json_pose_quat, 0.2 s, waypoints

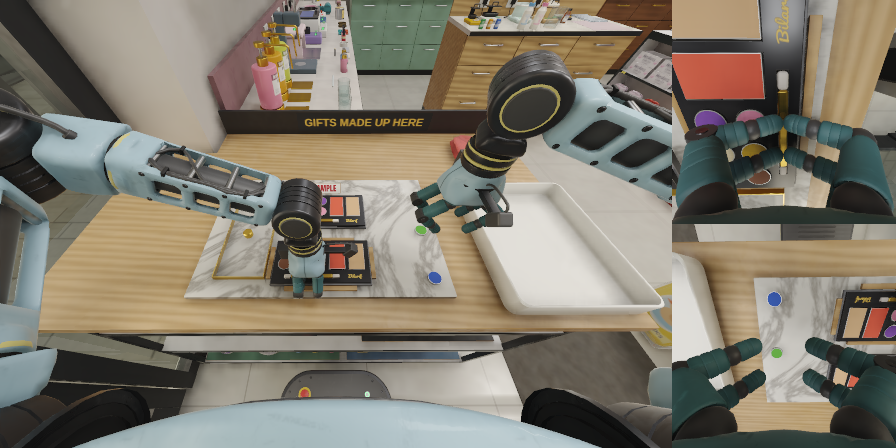R 376 -199 157, 0 0 -100, 0 100 0, 37, tips 19 -27 111, 19 27 111, -19 27 111, -19 -26 111. L 336 52 21, -1 0 -100, -100 1 1, 0, tips 19 7 110, 19 -9 109, -19 -8 109, -19 7 109. Base. Head 0 52. Camera 128 -1 481, 61 0 -79, 0 -100 0
{"right": {"position": [0.376, -0.199, 0.157], "rotation": [0.001, 0.001, -1.000, 0.001], "gripper": 0.037, "thumb": [0.019, -0.027, 0.111], "index": [0.019, 0.027, 0.111], "middle": [-0.019, 0.027, 0.111], "ring": [-0.019, -0.026, 0.111]}, "left": {"position": [0.336, 0.052, 0.021], "rotation": [0.006, 0.705, -0.710, -0.004], "gripper": 0.000, "thumb": [0.019, 0.007, 0.110], "index": [0.019, -0.009, 0.109], "middle": [-0.019, -0.008, 0.109], "ring": [-0.019, 0.007, 0.109]}, "base": [0.000, 0.000, 0.000], "head": [-0.001, 0.909]}

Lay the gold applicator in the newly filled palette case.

{"right": {"index": [0.019, 0.027, 0.112], "ring": [-0.019, -0.027, 0.111]}, "left": {"position": [0.336, 0.052, 0.027], "gripper": 0.009, "thumb": [0.019, 0.014, 0.110], "index": [0.019, -0.015, 0.109], "middle": [-0.019, -0.015, 0.109], "ring": [-0.019, 0.014, 0.109]}}
